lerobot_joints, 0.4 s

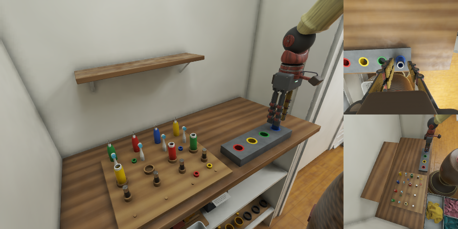R joints 23 -5 30 118 0 38 -12, 398 -153 88, -1 0 -100, -19 -98 0, 43. Torso joints 178. Base. Camera 220 510 432, 70 -54 -47, -64 -76 -7
{"j1.pos": 22.7, "j2.pos": -5.4, "j3.pos": 29.8, "j4.pos": 117.8, "j5.pos": -0.2, "j6.pos": 37.8, "j7.pos": -11.7, "grip.pos": 33, "t1.pos": 177.9, "forward.pos": 0.0, "left.pos": 0.0, "turn_left.pos": 0.0}

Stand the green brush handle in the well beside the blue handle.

{"j1.pos": 20.0, "j2.pos": -8.3, "j3.pos": 25.8, "j4.pos": 116.8, "j5.pos": -0.2, "j6.pos": 45.9, "j7.pos": -9.1, "grip.pos": 33, "t1.pos": 177.9, "forward.pos": 0.0, "left.pos": 0.1, "turn_left.pos": 0.0}
